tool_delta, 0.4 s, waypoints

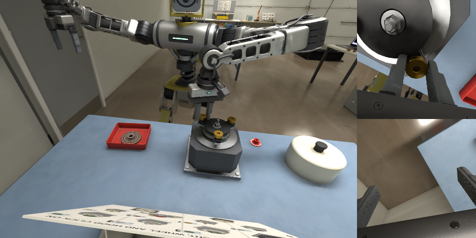R -467 167 750, 0 100 0, 90 0 -44, 110. L 95 333 494, 0 100 0, -98 0 -20, 28. Base. Camera 498, 1 57 82, 100 -2 0

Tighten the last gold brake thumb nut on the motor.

R501501500500499500500 L501499500500501597492 B500500500
